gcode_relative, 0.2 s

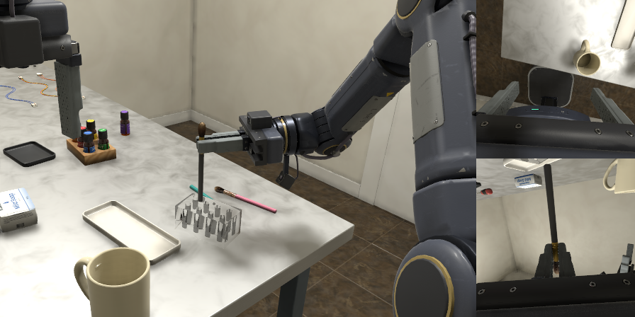R 506 -359 997, 63 77 -8, -78 63 -1, 8. L 445 -19 1123, 0 0 -100, 0 -100 0, 110. Camera 64 159 1294, 53 -74 -43, -79 -61 7

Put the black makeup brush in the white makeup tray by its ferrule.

T1 G91 G1 X2.3 Y1.5 Z10.8 A-5.7 B-2.0 C5.9 S0.0
